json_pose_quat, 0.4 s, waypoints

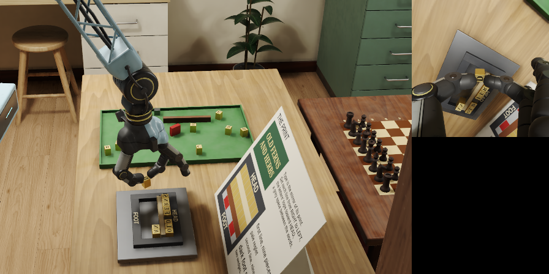R 541 7 85, 6 5 -100, 80 59 8, 10, tips 0 -18 158, 30 97 176, 0 15 160, -30 95 176. Camera 698 -1245 1030, -1 84 -55, 100 3 3
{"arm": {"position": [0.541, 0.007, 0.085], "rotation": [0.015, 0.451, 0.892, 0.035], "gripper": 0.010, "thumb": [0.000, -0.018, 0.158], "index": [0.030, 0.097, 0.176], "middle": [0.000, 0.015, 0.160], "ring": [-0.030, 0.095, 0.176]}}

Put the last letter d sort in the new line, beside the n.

{"arm": {"position": [0.564, -0.089, 0.072], "rotation": [0.024, 0.630, 0.776, 0.025], "gripper": 0.000, "thumb": [0.000, -0.013, 0.155], "middle": [0.000, 0.007, 0.156]}}
